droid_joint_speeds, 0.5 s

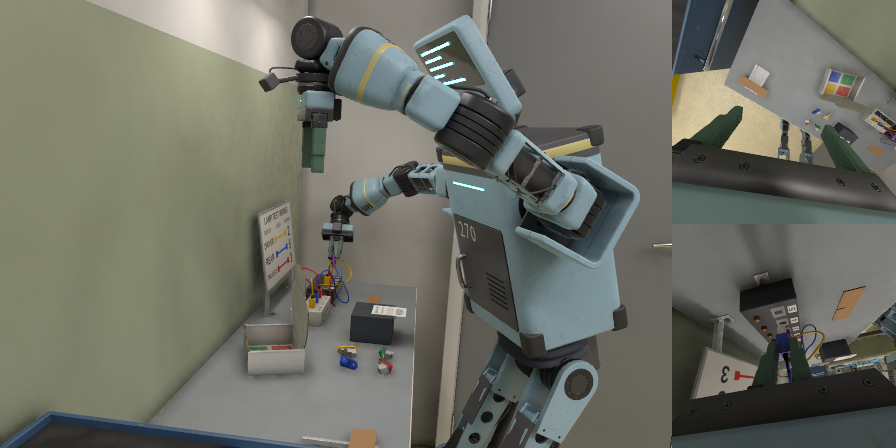R joints 100 87 -120 50 -26 84 55, 310 -663 115, 23 63 -74, -94 35 0, 17. L joints 132 29 -84 65 -77 116 -140, 538 234 486, 0 0 -100, 0 -100 0, 110. Torso joints 479. Base. Camera 688 1216 542, -20 -97 -16, -98 19 5

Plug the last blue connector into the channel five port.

[-0.03, -0.02, -0.01, -0.03, 0.04, -0.01, -0.03, 1.00, 0.00, 0.00, 0.00, 0.00, 0.00, 0.00, 0.00, 0.00, 0.000, 0.000, 0.000, 0.000]
